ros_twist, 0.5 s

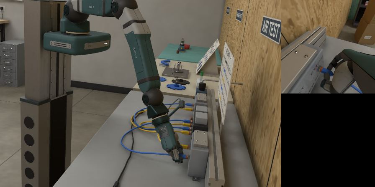R 694 -234 45, 45 39 -80, 31 -91 -27, 1, tips 18 35 106, 18 60 109, 5 41 64. Base. Camera 979 -1271 582, -39 88 -28, 90 43 9

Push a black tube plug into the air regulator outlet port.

twist: {linear: {x: -0.001, y: 0.001, z: 0.001}, angular: {x: 0.00, y: 0.00, z: 0.00}}
gripper: {position: 0.014}
thumb: {thumb_x: -0.002, thumb_y: -0.014, thumb_z: 0.000}
index: {index_x: -0.003, index_y: 0.011, index_z: -0.001}
middle: {middle_x: 0.001, middle_y: 0.006, middle_z: 0.018}
cmd_vel: {linear: {x: 0.000, y: 0.000}, angular: {z: 0.000}}
